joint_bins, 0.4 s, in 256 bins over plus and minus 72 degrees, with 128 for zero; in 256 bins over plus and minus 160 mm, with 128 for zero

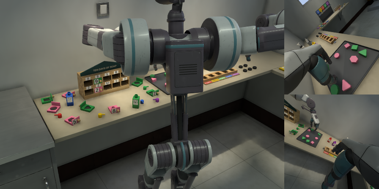R joints 81 122 -69 135 98 -41 2, 386 -512 326, -1 0 -100, 97 23 -1, 119, tips 21 -14 152, 30 130 154, 6 130 155. L joints 100 21 -99 80 104 -43 -40, 735 -121 106, 5 0 -100, -3 100 0, 31, tips 21 -22 153, 21 -94 155, 9 -55 93. Torso joints 509. Camera -1004 349 897, 85 -16 -49, -18 -98 2

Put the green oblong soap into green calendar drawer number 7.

128 128 128 128 128 128 128 255 128 128 128 128 128 128 128 128 128 120 104 137 82 143 112 99 67 128 128 128 128 128 128 128 128 128 127
